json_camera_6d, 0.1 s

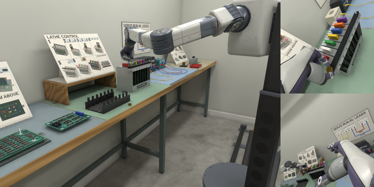R 506 -487 1499, -78 40 -48, -63 -50 60, 96, tips 15 -12 123, 21 106 124, 4 106 125, -13 107 122, -28 104 102. L -67 -187 1300, 2 95 30, 35 27 -90, 8, tips 18 -30 124, 16 -62 125, 7 -45 62, -10 -43 56, -22 -42 51. Base. Camera 1216, -1 -96 -29
{"right": {"position": [0.506, -0.487, 1.499], "rotation": [0.007, -0.767, -0.642, -0.626, -0.504, 0.595], "gripper": 0.096, "thumb": [0.015, -0.012, 0.123], "index": [0.021, 0.106, 0.124], "middle": [0.004, 0.106, 0.125], "ring": [-0.013, 0.107, 0.122], "little": [-0.028, 0.104, 0.102]}, "left": {"position": [-0.067, -0.187, 1.300], "rotation": [0.936, -0.121, 0.331, 0.352, 0.274, -0.895], "gripper": 0.008, "thumb": [0.018, -0.030, 0.124], "index": [0.016, -0.062, 0.125], "middle": [0.007, -0.045, 0.062], "ring": [-0.010, -0.043, 0.056], "little": [-0.022, -0.042, 0.051]}, "base": [0.000, 0.000, 0.000]}

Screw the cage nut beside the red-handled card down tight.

{"right": {"position": [0.505, -0.487, 1.499], "rotation": [0.007, -0.767, -0.642, -0.626, -0.504, 0.595], "gripper": 0.096, "thumb": [0.015, -0.012, 0.123], "index": [0.021, 0.106, 0.124], "middle": [0.004, 0.106, 0.125], "ring": [-0.013, 0.107, 0.122], "little": [-0.028, 0.104, 0.102]}, "left": {"position": [-0.068, -0.187, 1.299], "rotation": [0.936, -0.120, 0.330, 0.351, 0.272, -0.896], "gripper": 0.015, "thumb": [0.015, -0.025, 0.124], "index": [0.015, -0.068, 0.125], "middle": [0.007, -0.044, 0.067], "ring": [-0.010, -0.041, 0.059], "little": [-0.021, -0.040, 0.053]}, "base": [0.000, 0.000, 0.000]}
